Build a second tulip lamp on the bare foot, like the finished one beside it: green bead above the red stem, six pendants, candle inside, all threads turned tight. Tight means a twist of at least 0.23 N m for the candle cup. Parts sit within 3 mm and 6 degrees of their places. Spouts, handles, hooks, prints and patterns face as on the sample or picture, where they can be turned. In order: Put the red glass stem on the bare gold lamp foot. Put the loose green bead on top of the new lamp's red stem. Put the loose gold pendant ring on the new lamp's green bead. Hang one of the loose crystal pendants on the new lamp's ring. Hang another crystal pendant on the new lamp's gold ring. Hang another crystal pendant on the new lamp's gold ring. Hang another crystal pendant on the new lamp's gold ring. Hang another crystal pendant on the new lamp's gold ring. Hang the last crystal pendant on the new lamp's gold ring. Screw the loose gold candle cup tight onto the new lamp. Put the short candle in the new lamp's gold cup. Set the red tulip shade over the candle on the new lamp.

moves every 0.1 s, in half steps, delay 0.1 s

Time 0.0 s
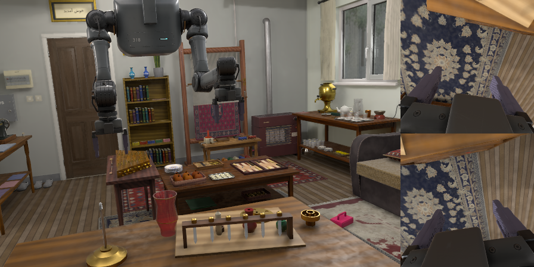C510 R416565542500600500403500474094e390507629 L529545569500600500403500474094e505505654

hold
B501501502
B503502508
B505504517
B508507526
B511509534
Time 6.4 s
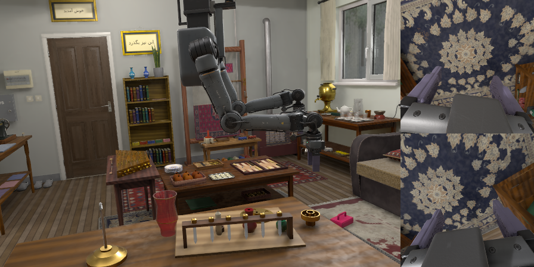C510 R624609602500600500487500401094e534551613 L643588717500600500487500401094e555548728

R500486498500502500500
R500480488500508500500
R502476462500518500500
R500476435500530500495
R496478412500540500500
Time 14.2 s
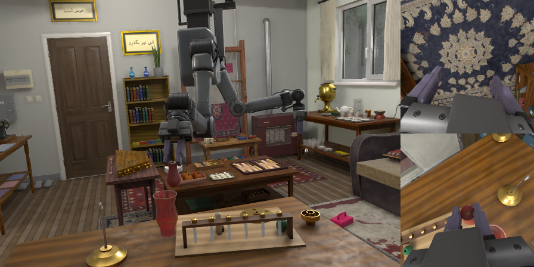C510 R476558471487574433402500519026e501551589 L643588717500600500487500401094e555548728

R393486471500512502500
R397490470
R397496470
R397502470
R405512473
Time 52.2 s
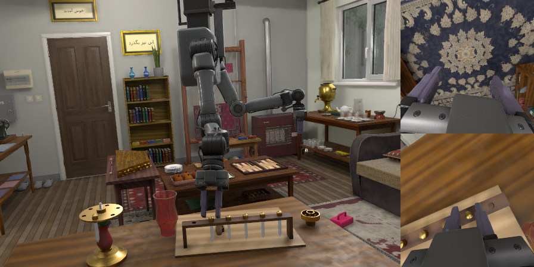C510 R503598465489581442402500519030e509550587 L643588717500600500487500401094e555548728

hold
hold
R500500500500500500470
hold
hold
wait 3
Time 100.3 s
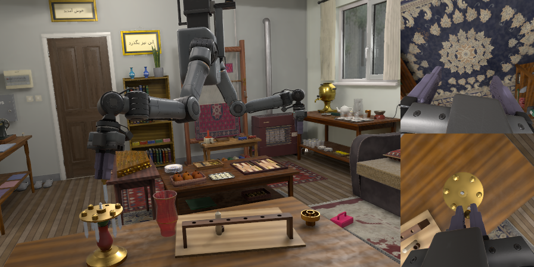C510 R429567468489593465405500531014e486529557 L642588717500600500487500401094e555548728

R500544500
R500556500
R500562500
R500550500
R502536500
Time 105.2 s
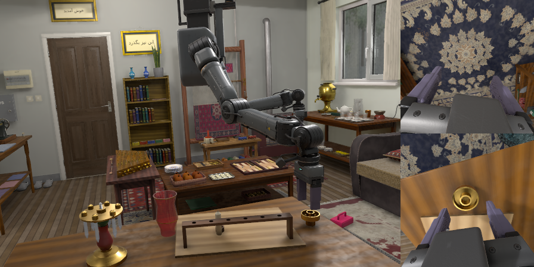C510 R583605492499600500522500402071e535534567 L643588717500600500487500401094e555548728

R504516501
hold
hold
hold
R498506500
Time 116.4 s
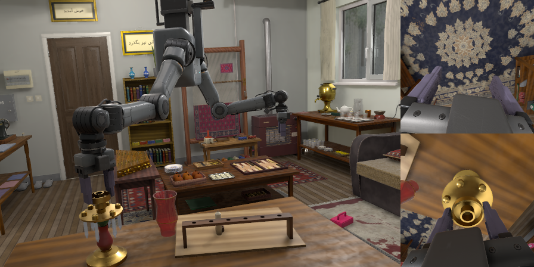C510 R428577458500600500427500432058e458523543 L615588708500600500487500401094e528548719

R500502498498606500500
R500502498498606500500
R498502498498606500500e512476478
R498502498498606500500
R498502498498604500500
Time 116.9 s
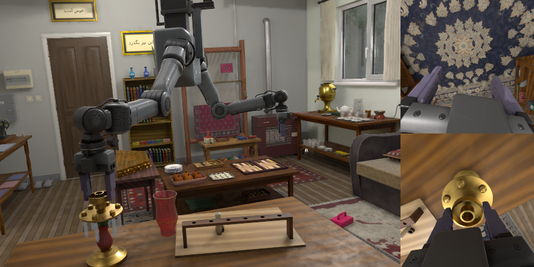C510 R428577458500600500404500527058e461519539 L615588708500600500487500401094e528548719

R498502498498606500500
R498502498498606500500
R498502500498606500500
R498502500498606500500
R498502500500606500500
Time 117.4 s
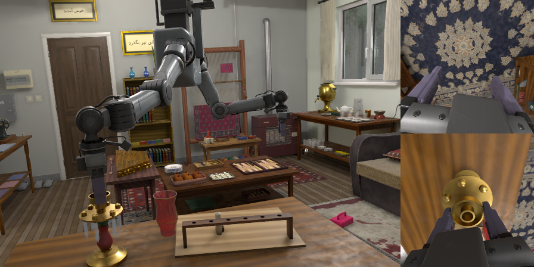C510 R429577458500600500472500596058e463510533 L616588708500600500487500401094e528548719

R498502500500606500500
R498502500500606500500
R498502500500606500500
R498502500500606500500
R498502500500602500500
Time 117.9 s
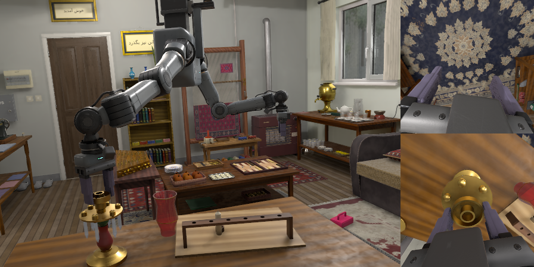C510 R428577458500600500567500574058e463500529 L616588708500600500487500401094e528548719

R498502500500588500500
R498502500500568500500
R498502500500538500500
hold
hold
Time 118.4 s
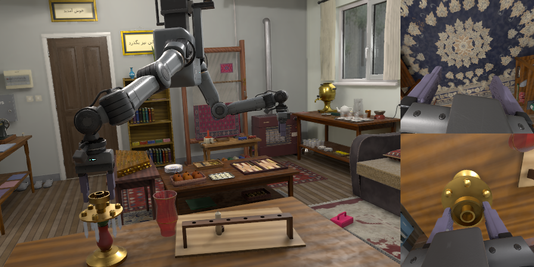C510 R428577458500600500599500512058e463497528 L615588708500600500487500401094e528548719

R500500500500500500500
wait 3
R498500500500498500510
R498500500500498500509
R500500500500500500500
hold
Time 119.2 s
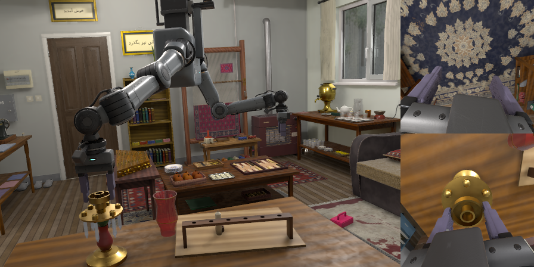C510 R428577458500600500599500511058e463497528 L616588708500600500487500401094e528548719

hold
hold
R500500500500498500500
R500502500500476500500
R500502500500450500500
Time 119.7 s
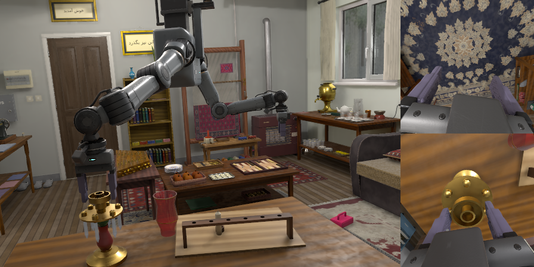C510 R428577458500600500599500511067e463497528 L615588708500600500487500401094e528548719

R500502500500424500500
R500500500500404500500
R500502500500396500500
R500502500500396500500
R500500500500394500500
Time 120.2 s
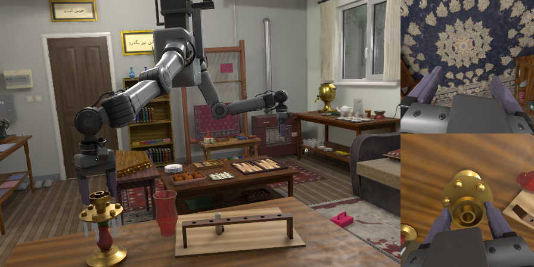C510 R428577458500600500565500576067e464502529 L615588708500600500487500401094e528548719

R500500500500394500500e502528512
R500500500500394500500
R500500500500394500500
R500500502500394500500
R500502502500394500500
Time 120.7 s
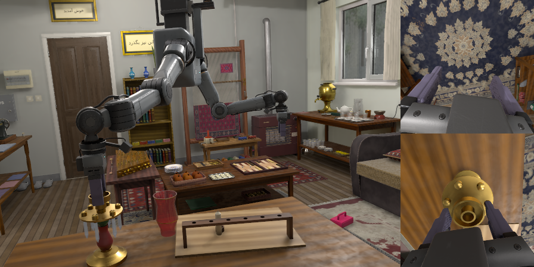C510 R428577458500600500470500595067e463511533 L615588708500600500487500401094e528548719

R500500500500396500500
R500500500500396500500
R498500500500394500500
R500502500500394500500
R500500500500396500500
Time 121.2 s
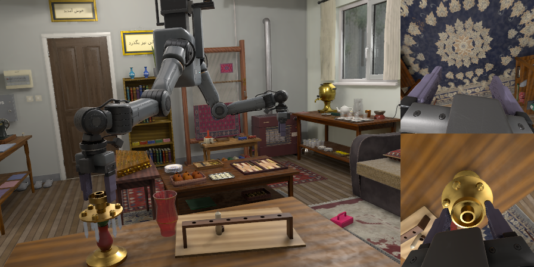C510 R428577458499600500403499525067e461520540 L615588708500600500487500401094e528548719

R500500500500396498500
R498500500500396498500
R500500498498394500500
R500500498498394500500
R500500500500396500500
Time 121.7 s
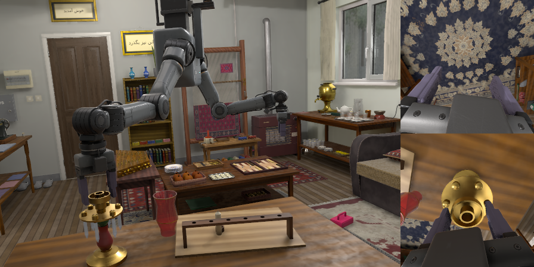C510 R428577458500600500428500431067e458523544 L615588708500600500487500401094e528548719

R500500500500396500500
R500500500500394500500
R500500500500394500500
R500500500500396500500
R500498500500396500500
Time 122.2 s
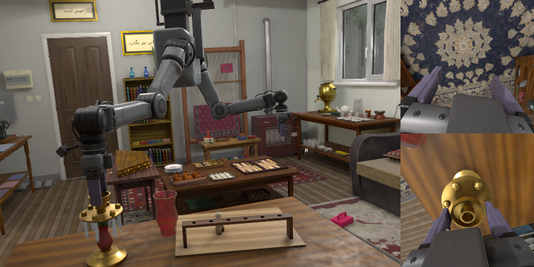C510 R428577458500600500520500402067e455522543 L615588708500600500487500401094e528548719

R500500500500396500500e487484494
R500500500500394500500
R502500500500394500500
R500498498500394500500
R498500500500396500500
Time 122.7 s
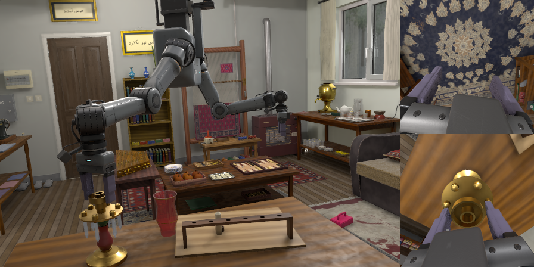C510 R428577458499600500594500465067e451516541 L615588708500600500487500401094e528548719

R500500500500410500500e473448482
R500500500500428498500e477444480
R500498500500458498500
R500500502500486500500
hold
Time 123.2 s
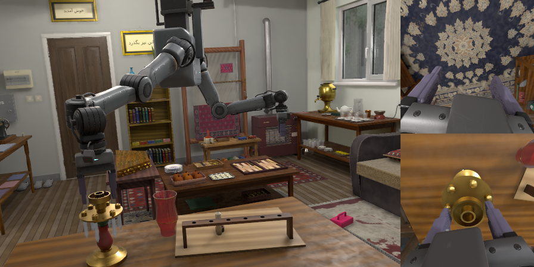C510 R428577458500600499592500539067e445505537 L615588708500600500487500401094e528548719

R500500500500502500481
hold
hold
hold
hold
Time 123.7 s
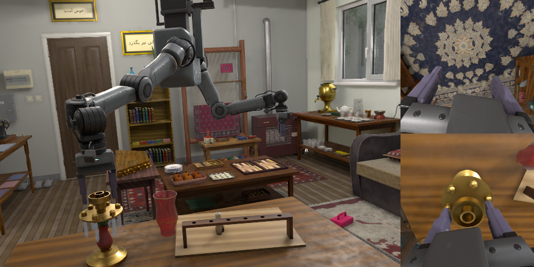C510 R428577458500600499592500539067e445505537 L615588708500600500487500401094e528548719

hold
hold
hold
R500500500500526500500
R500500500500556500500
R500500500500582500500
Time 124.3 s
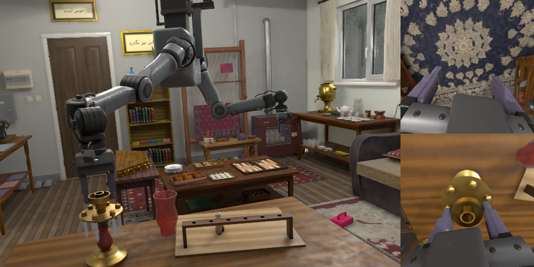C510 R428577458500600499595500531058e445506537 L615588708500600500487500401094e528548719

R500500500500598500500
R500500500500604498500
R500500500500606498500
R500500500500606498500
R500500500500604498500
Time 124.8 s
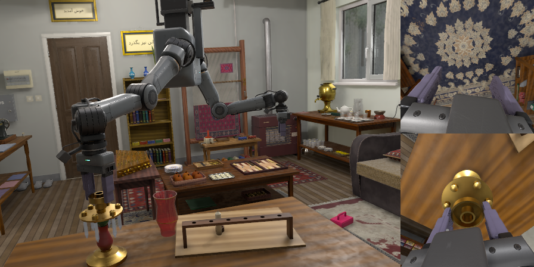C510 R428577458499600500583500445058e449514540 L615588708500600500487500401094e528548719

R500500500500604498500
R500500500498606498500
R500500500498606498500
R500500500498604500500
R500500500498606500500
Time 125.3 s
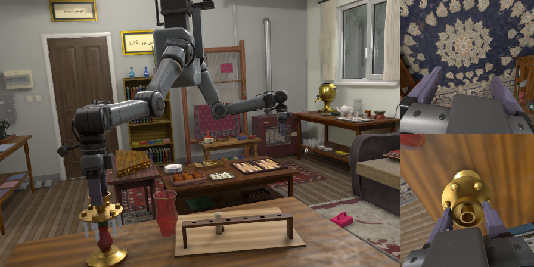C510 R428577458499600500497500400058e454521543 L615588708500600500487500401094e528548719

R498500500498606500500
R498500500498604500500
R500500500498606500500
R500500500498606500500
R500500500498604500500
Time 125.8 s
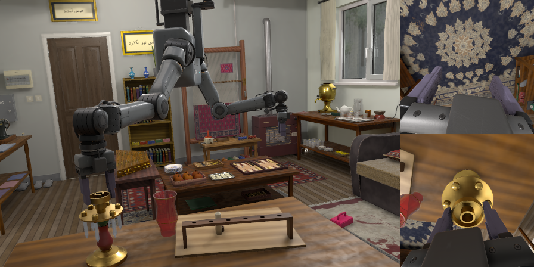C510 R428577458500600501413500450058e458523543 L615588708500600500487500401094e528548719

R500500500498604500500
R500500500498606502500
R500500500498606502500
R500500500498604500500
R498500500500604500500e512474478
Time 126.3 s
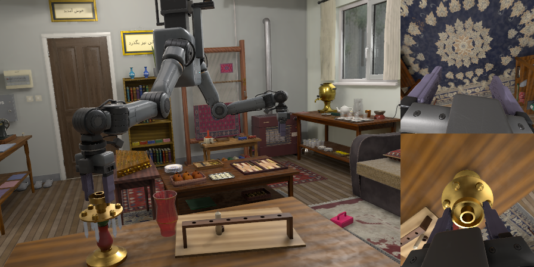C510 R428577458500600500412500547058e460521541 L615588708500600500487500401094e528548719

R500500500500604502500
R500500500500604502500
R500500500500606500500
R500500500500606502500
R500500500500604500500
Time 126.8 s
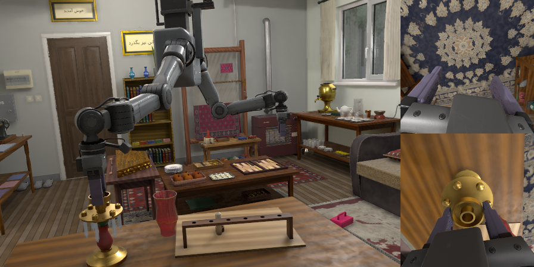C510 R428578458500600500493500600058e463513535 L615588708500600500487500401094e528548719

R500500500500606500500
R500500500500606500500
R500500500500604500500
R500500500500602500500
R500500500500588500500
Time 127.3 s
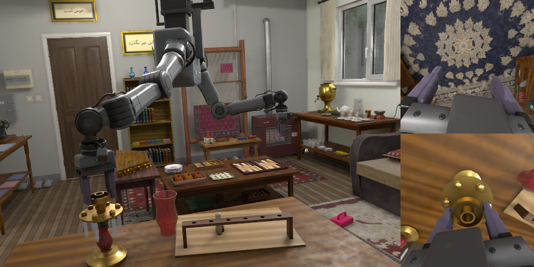C510 R428578458500600500581500559058e464503530 L615588708500600500487500401094e528548719

R500500500500568500500
R500500498500538500500
hold
hold
hold
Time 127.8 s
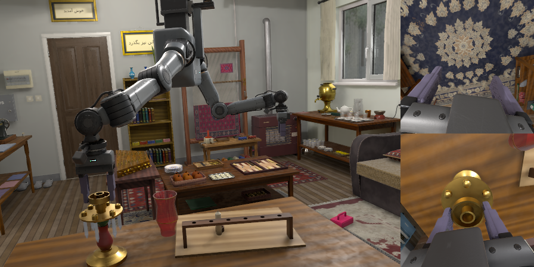C510 R428578458500600500599500511058e463500528 L615588708500600500487500401094e528548719

R500500500500500500500
hold
hold
hold
R500500500500500500500
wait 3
R500500500500500500510
R500500500500500500509
hold
hold
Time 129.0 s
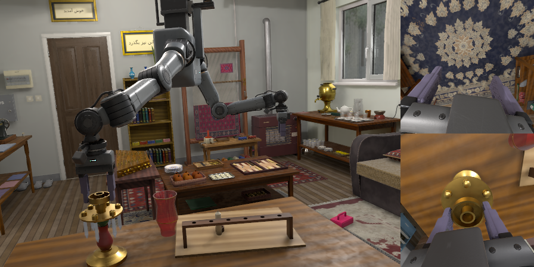C510 R428578458500600500599500510058e463500528 L615588708500600500487500401094e528548719

hold
hold
R500500500500492500500
R500500500500468500500
R500500500500442500500
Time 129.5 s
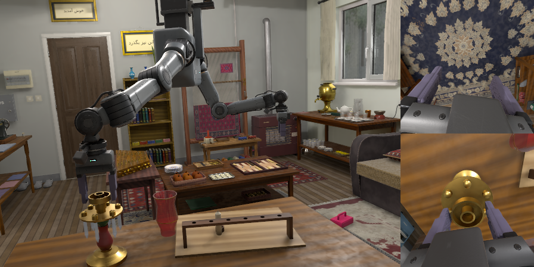C510 R428578458500600500599500516067e463500528 L615588708500600500487500401094e528548719

R500500500500418500500
R500500498500402500500
R500502500500396500500
R500500500500394500500
R500500500500394500500
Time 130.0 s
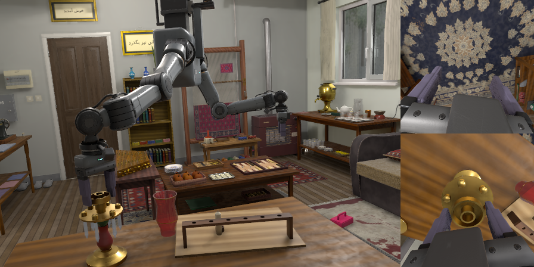C510 R428578458500600500553500585067e464506531 L615588708500600500487500401094e528548719

R500500500500394500500
R500502500500394500500
R500502502500394500500
R500500500500396500500
R500500500500396500500
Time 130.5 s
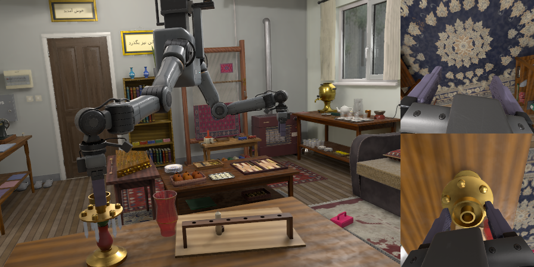C510 R428578458500600500455500589067e462516537 L615588708500600500487500401094e528548719

R498500500500394500500
R500500500500394500500
R500500500500396500500
R500500500500396500500
R500500500500396500500
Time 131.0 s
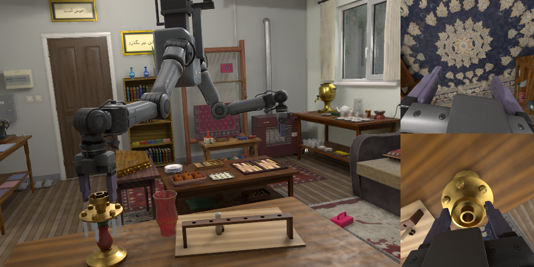C510 R428578458500600500400500509067e460522542 L615588708500600500487500401094e528548719

R500500500500394500500
R500500500500394498500
R500500500500396498500
R500500498498396500500
R500500500498394500500
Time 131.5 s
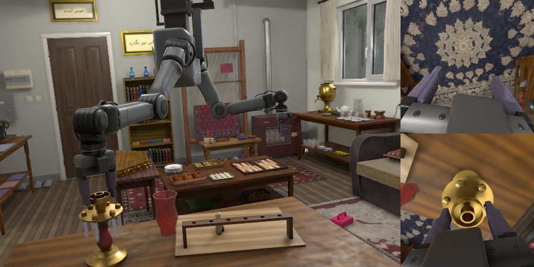C510 R428578458500600500439500420067e457523544 L615588708500600500487500401094e528548719

R500500500500394500500
R500500500500396500500
R500498498500396500500
R500500500500394500500
R500500500500394500500e483478491
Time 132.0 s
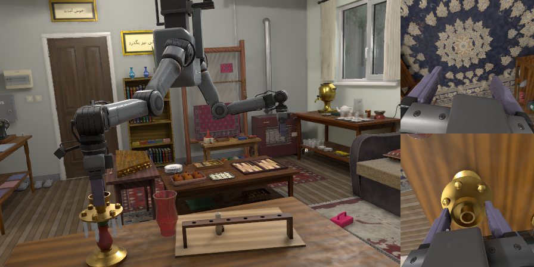C510 R428578458500600500535500407067e453519542 L615588708500600500487500401094e528548719

R500500500500396500500
R500500500500396500500
R500498500500394500500
R500500500500394500500
R500500500500400500500
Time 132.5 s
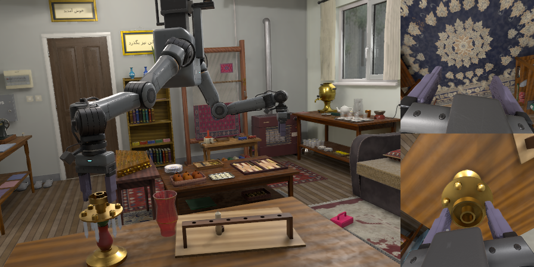C510 R428578458500600500598500481067e448511539 L615588708500600500487500401094e528548719

R500500500500416500500
R500500500500436500500
R500500500500466500500
R500500500500490500500
R500500500
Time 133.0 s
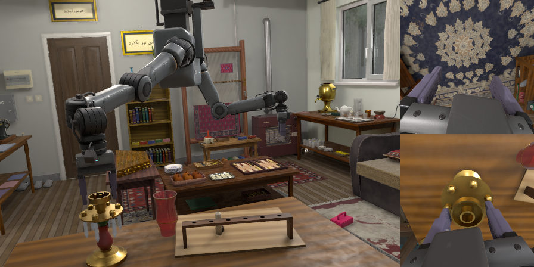C510 R428578458500600499592501539067e445504536 L615588708500600500487500401094e528548719

R500500500500500500481
hold
hold
hold
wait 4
R500500500500528498500e503514505
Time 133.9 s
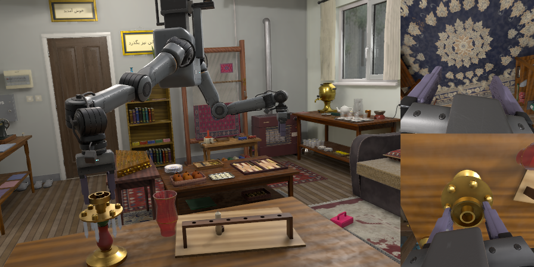C510 R428578458500600499592501539057e445503536 L615588708500600500487500401094e528548719

R500500500500558498500
R500500500500580498500
R500500500500596498500
R500500500500604498500
R500500500500606498500e522540516
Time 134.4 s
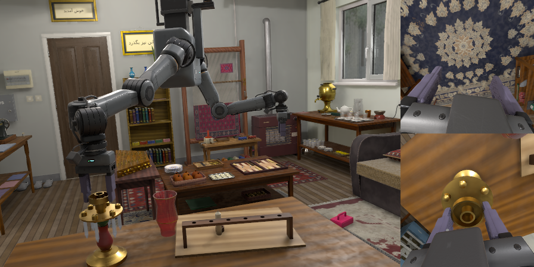C510 R428578458499600500599501483057e447509538 L615588708500600500487500401094e528549719

R500500500498604498500
R500500500498604498500
R500500500498604498500
R500500500498604498500
R500500500498604500500
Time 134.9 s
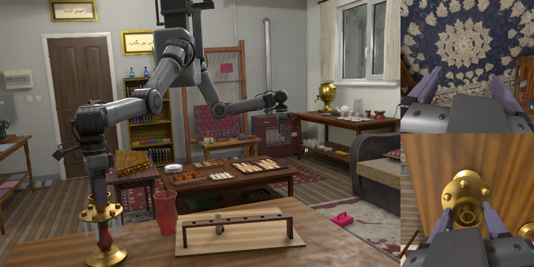C510 R428578458499600500538501408057e453518542 L615588708500600500487500401094e528548719

R500500500498604500500
R500500500498604500500
R500500500498604500500
R500500500498604500500
R500500500498604500500
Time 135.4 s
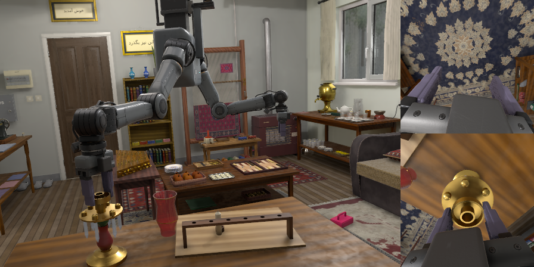C510 R428578458500600501443501418057e457523543 L615588708500600500487500401094e528548719

R500500500498604502500
R500500500498604502500
R500500498498606502500
R500500498498604502500
R500500500500604502500
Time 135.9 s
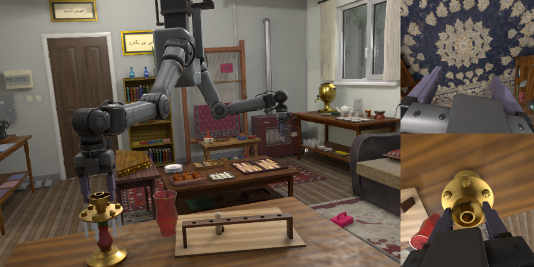C510 R428578458501600500400501504057e459522543 L615588708500600500487500401094e528548719

R498500500500604502500
R500500500500604502500
R500500500500604502500
R500500500500604502500
R500500500500604500500
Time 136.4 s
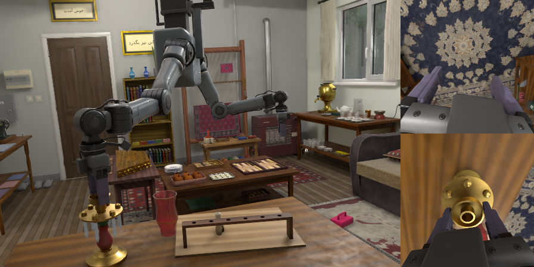C510 R428578458501600500450501586057e462518538 L615588708500600500487500401094e528548719

R498500500500604500500
R500500500500604500500
R500500500500604500500
R500500500500602500500
R500500500500586500500
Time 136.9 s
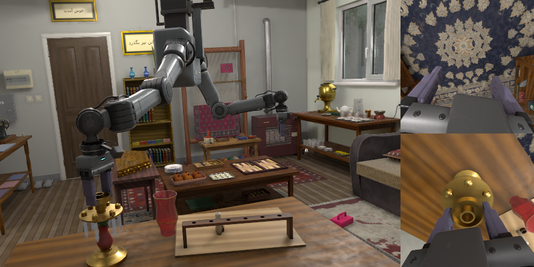C510 R428578458500600499546501589057e464508532 L615588708500600500487500401094e528548719

R500500500500566500500
R500500500500538500500
hold
hold
R500506502500514500500
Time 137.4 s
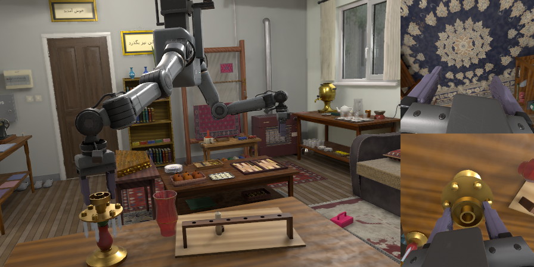C510 R428578458500600499583501555057e464503530 L615588708500600500487500401094e528548719

R501510504500528500500
R503514507500534498500
R503518507500536498500
R503518507500536498500
R503518509500532498500
